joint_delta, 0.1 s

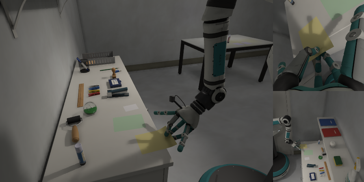R joints -27 60 129 162 57 -4, 451 277 812, 50 55 -67, -45 -50 -74, 4, tips 0 -7 147, 113 -37 129, 6 7 149, -8 10 148, -113 -36 129. Torso joints 776. Camera 284 778 1309, 47 -74 -48, -85 -52 -3

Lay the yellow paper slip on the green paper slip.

R501489508498497501496t500507500i500500500m495493499r505494500l500500500
